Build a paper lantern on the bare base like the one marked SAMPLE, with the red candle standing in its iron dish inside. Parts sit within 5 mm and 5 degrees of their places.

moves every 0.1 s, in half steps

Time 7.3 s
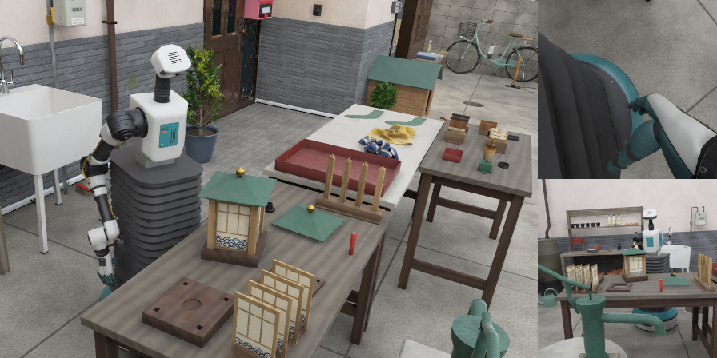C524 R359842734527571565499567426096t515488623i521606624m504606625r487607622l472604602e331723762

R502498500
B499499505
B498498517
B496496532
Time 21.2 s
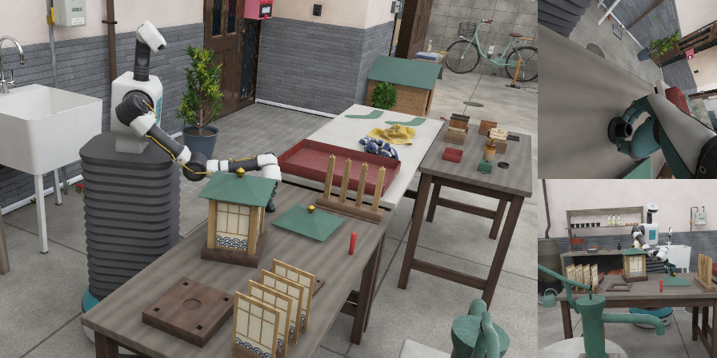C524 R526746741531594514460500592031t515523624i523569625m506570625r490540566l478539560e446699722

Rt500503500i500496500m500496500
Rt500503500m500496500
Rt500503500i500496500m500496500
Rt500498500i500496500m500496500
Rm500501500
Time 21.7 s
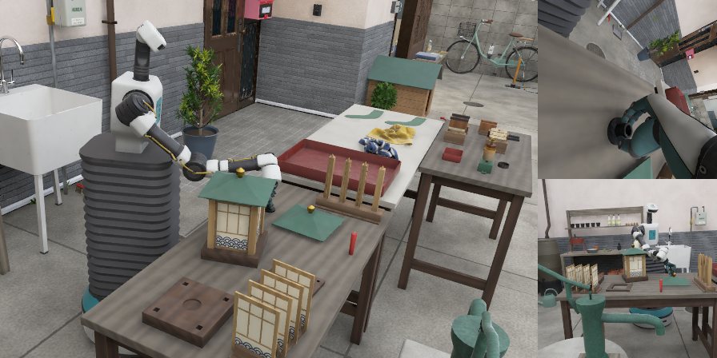C524 R526746741531594514460500592024t515526624i523564625m506565625r490540566l478539560e446699722

Rt500506499i500499500m500498499
Rt501519496i499494498m499493497r500501498l501500498
Rt502524493i499492497m499490496r500500497
Rt501517495m500492497l501500497
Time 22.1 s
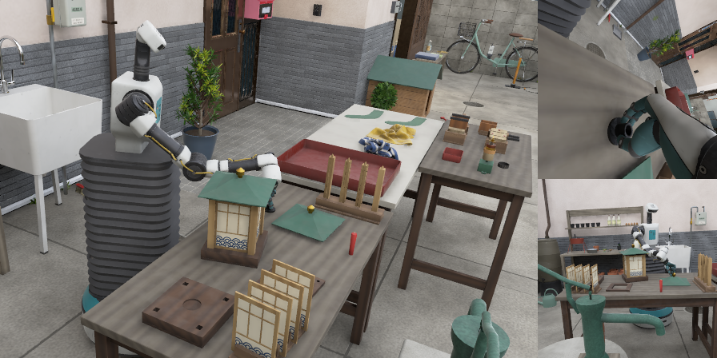C524 R526746741532594514460500592021t516528624i523563625m506564625r490540564l479539558e446699722

Rt501519494i499490497m500490496r500500497
Rr500500497l501500497
hold
Ri498491497r500500497l500500498
Rl500500498
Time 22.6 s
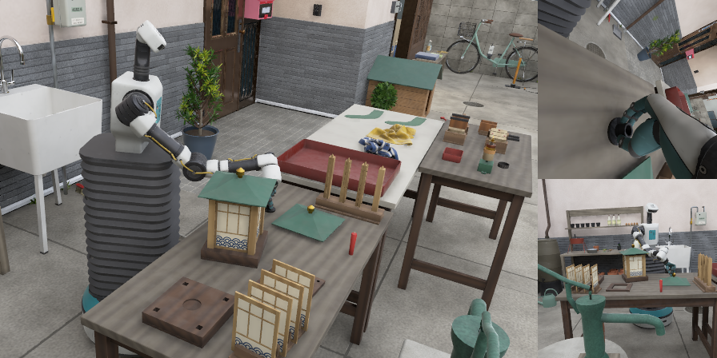C524 R526746741531594514460500592020t515528624i523563625m506564625r490540559l479539554e446699722

hold
Rr500501498l500501498
hold
Rr500498500
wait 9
R500482502
R502466500500502500500
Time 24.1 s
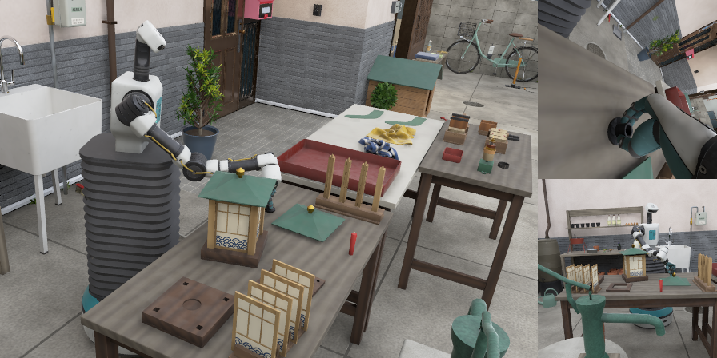C524 R526745741531594514460500592020t515528624i523563625m506564625r490538558l479540552e446699722

R514448497498504500500
R525440489498508500500
R544432482498512500500
R557428470498518500500
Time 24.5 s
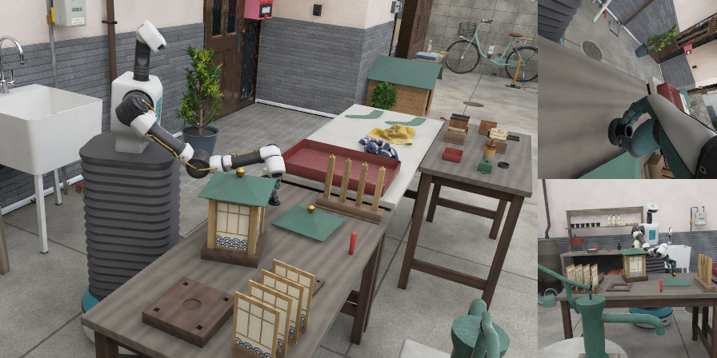C524 R531734739532594511465501594019t516529624i523561625m506564625r490538558l479540552e450694721

R568420457498524500500
R573412445498528500500
R570410431500532500500
R562408419500534500500
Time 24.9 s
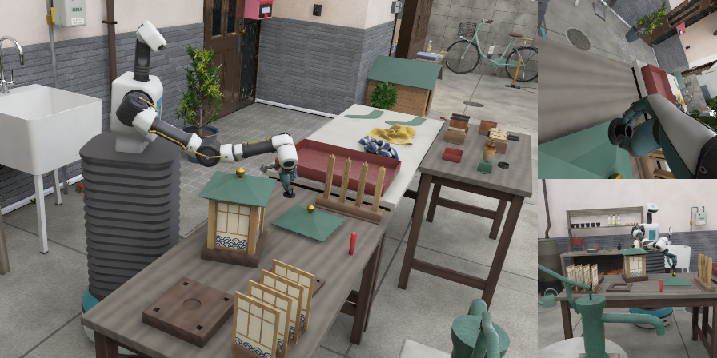C524 R546718727532594504483501599019t516529624i523561625m506564625r490538558l479540552e461677715

R549412407500536500500
R538416400500536498500
R525424389500536498500
R515430384500536498500
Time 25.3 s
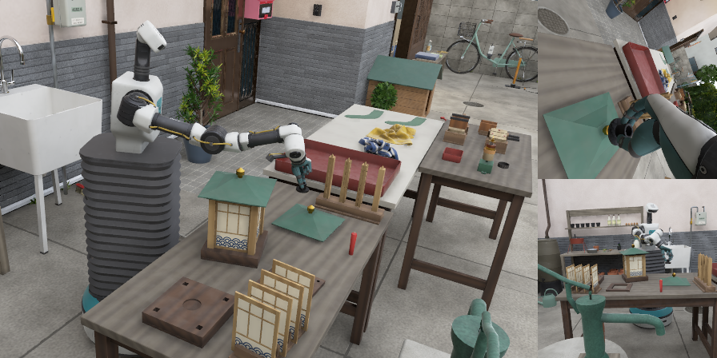C524 R555702706533594497508501600019t516529624i523561625m506564625r490538558l479540552e465660705

R504440379500536498500
R494448376498536498500
R484456375498536500500
R477462374500534500500
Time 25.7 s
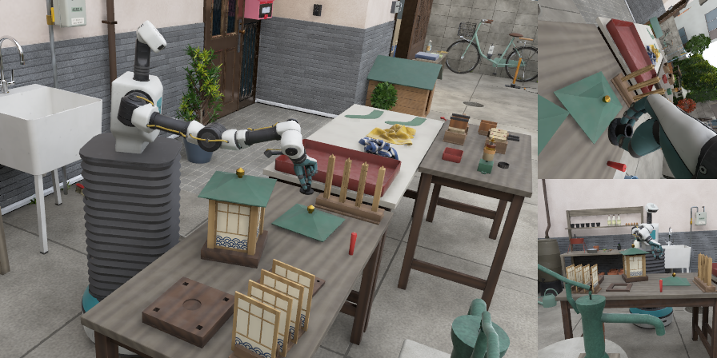C524 R556692680531594488534501594019t516529624i523561625m506564625r490538558l479540552e464655693

R469468374500534498500
R461476373500534498500
R453482374498532498500
R450484376498532498500
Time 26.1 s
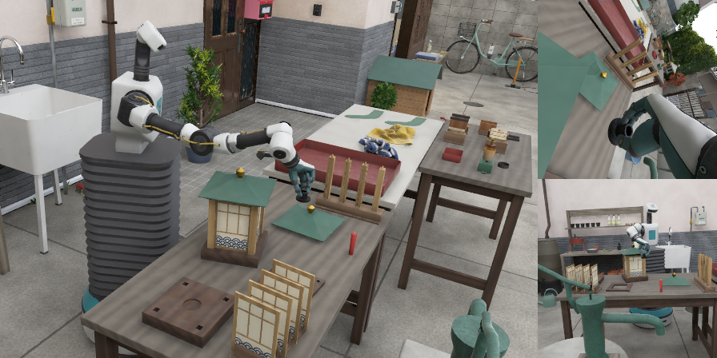C524 R549687652528594481555500584019t516529624i523561625m506564625r490538558l479540552e459655680

R444490379500532500500
R438494382500530498500
R432500386498530498500
R428506384498532498500
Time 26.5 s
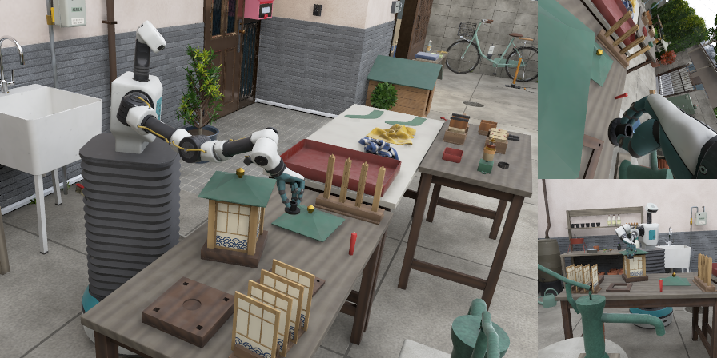C524 R539687630525594476570500572019t516529624i523561625m506564625r490538558l479540552e450659668

R425512389500532498500
R419520393500530498500
R416528400500530500500
R414534404500532500500
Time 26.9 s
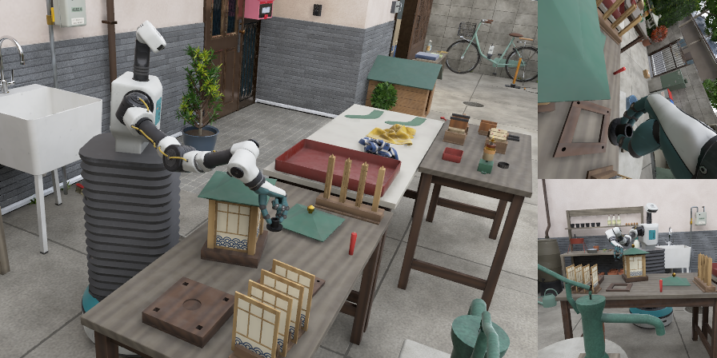C524 R522692604519594471585499553019t516529624i523561625m506564625r490538558l479540552e439665657

R411542408498532500500
R409546415498532502500
R406550421500532502500
R404554425500532502500
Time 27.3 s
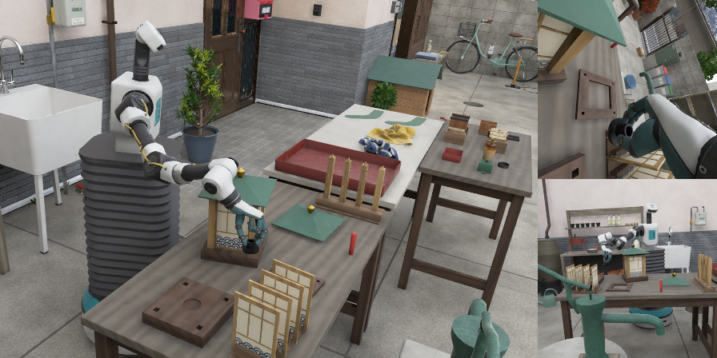C524 R504702585510594468595500532019t516529624i523561625m506564625r490538558l479540552e423670648

R401558429500534502500
R399560434500534502500
R399558438500532500500
R404554443500530500500
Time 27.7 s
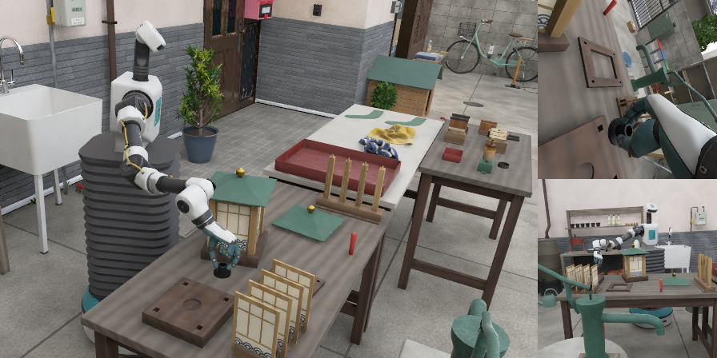C524 R484716570502594467600501509019t516529624i523561625m506564625r490538558l479540552e405672641

R413550452500528500500
R424548461498524500500
R441542472498518498500
R456540480498512498500
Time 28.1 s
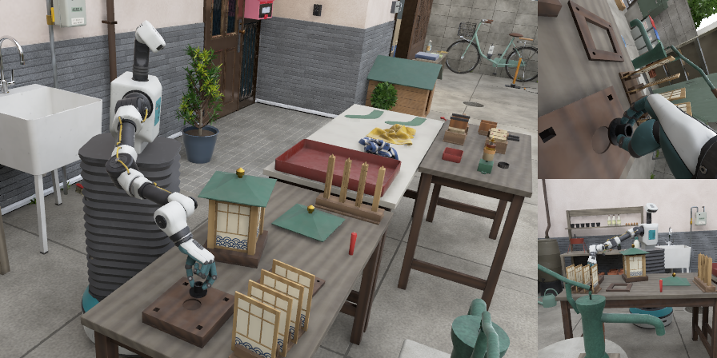C524 R468727560497594467600501492019t516529624i523561625m506564625r490538558l479540552e395671639

R475534492
R490526501498502500500
R496510504
R499500506
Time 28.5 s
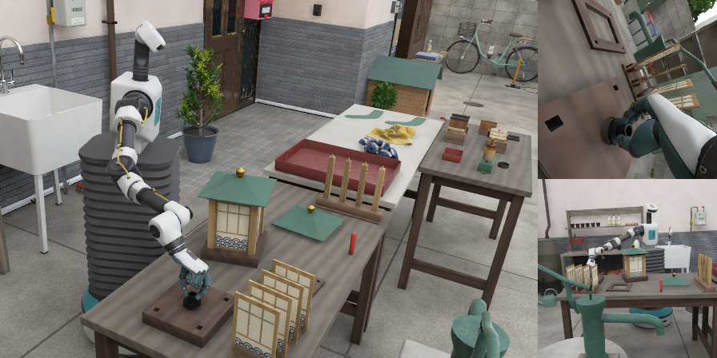C524 R466733558496594466599500489019t516529624i523561625m506564625r490538558l479540552e396674640

hold
R497494506
hold
hold
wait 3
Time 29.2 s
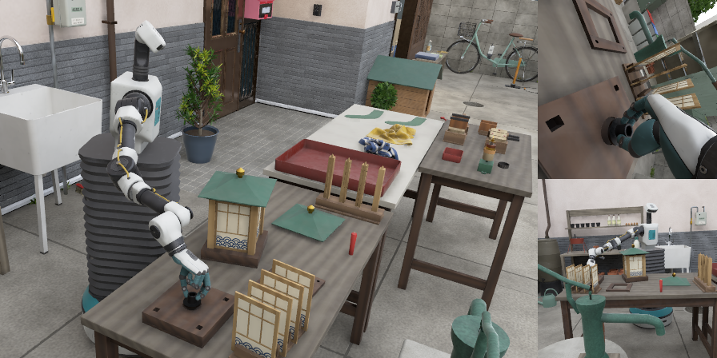C524 R465733559496594466599500489019t516529624i523561625m506564625r490538558l479540552e396674640

R495492509
hold
R497492508
hold
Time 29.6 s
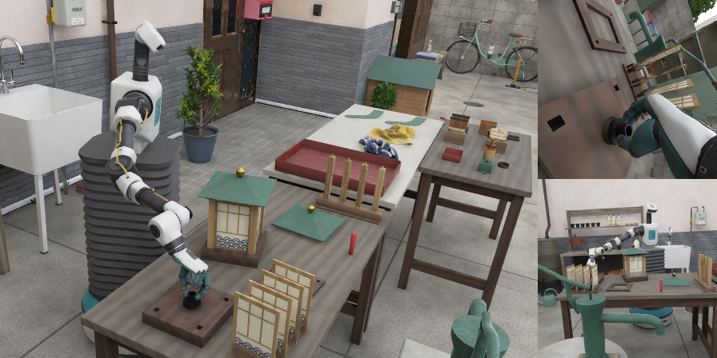C524 R465733559496594466599500489019t516529624i523561625m506564625r490538558l479540552e395673640

hold
hold
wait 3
R497494506502500500500
R497498510
